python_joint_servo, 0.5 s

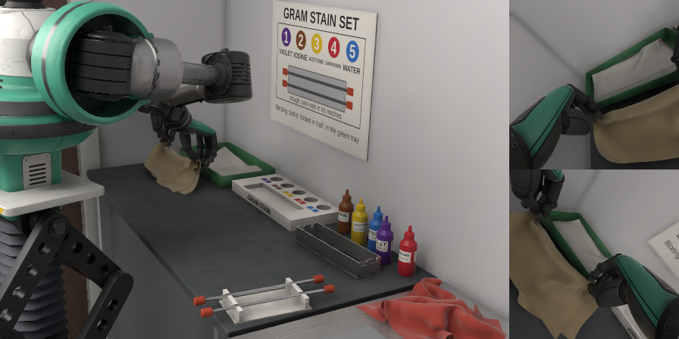R joints 83 2 -106 80 -143 68 -90, 521 119 916, 12 -2 -99, 99 10 12, 0, tips 18 49 120, 24 60 125, 4 53 124, -12 52 122, -27 54 109. L joints 20 33 -8 96 34 -65 5, 564 299 924, 10 -5 -99, -99 11 -11, 0, tips 14 -56 118, 23 -51 123, 3 -58 126, -13 -52 122, -28 -54 110. Torso joints 334. Base. Camera -574 -1107 1422, 70 65 -31, 69 -73 1
right.servo_j([1.452, 0.040, -1.852, 1.388, -2.497, 1.180, -1.563])
right.gripper.move(0.000)
right.move_thumb(0.018, 0.049, 0.120)
right.move_index(0.024, 0.060, 0.125)
right.move_middle(0.004, 0.053, 0.124)
right.move_ring(-0.012, 0.052, 0.122)
right.move_little(-0.027, 0.054, 0.109)
left.servo_j([0.349, 0.568, -0.138, 1.674, 0.590, -1.130, 0.085])
left.gripper.move(0.000)
left.move_thumb(0.014, -0.056, 0.118)
left.move_index(0.023, -0.051, 0.123)
left.move_middle(0.003, -0.058, 0.126)
left.move_ring(-0.013, -0.052, 0.122)
left.move_little(-0.028, -0.054, 0.110)
torso.move(0.334)
base.move(0.000, 0.000, 0.000)

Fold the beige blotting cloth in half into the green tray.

right.servo_j([1.511, 0.082, -1.797, 1.436, -2.387, 1.211, -1.637])
right.move_thumb(0.020, 0.069, 0.108)
right.move_index(0.020, 0.041, 0.117)
right.move_middle(0.004, 0.048, 0.121)
right.move_ring(-0.012, 0.053, 0.122)
left.servo_j([0.498, 0.566, -0.177, 1.686, 0.591, -1.311, 0.127])
left.move_thumb(0.019, -0.070, 0.108)
left.move_index(0.020, -0.039, 0.118)
left.move_middle(0.004, -0.047, 0.120)
left.move_little(-0.027, -0.054, 0.110)
